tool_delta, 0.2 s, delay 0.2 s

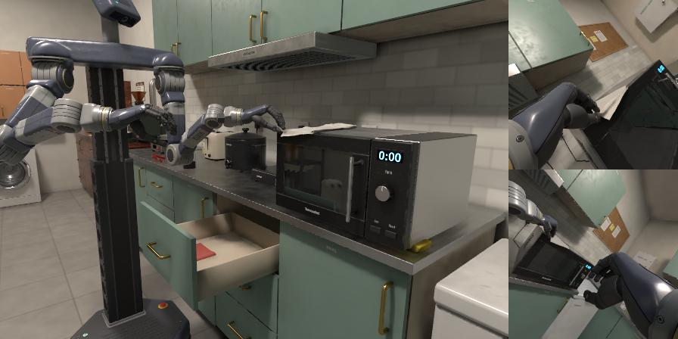R -227 79 843, 74 67 12, 66 -75 11, 26, tips 15 27 124, 21 67 125, 4 67 125, -13 68 122, -28 69 109. L 88 74 1106, 78 62 -11, -61 79 9, 0, tips 15 -41 126, 21 -57 126, 4 -53 126, -13 -48 121, -28 -51 109. Camera 1271, 0 19 98, 100 0 0

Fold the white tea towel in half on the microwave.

R500500500500500500501t500500500m500501500r500500500l500500500 L500498499500500500501t501490497i500508499m500506499r500500500l500502500
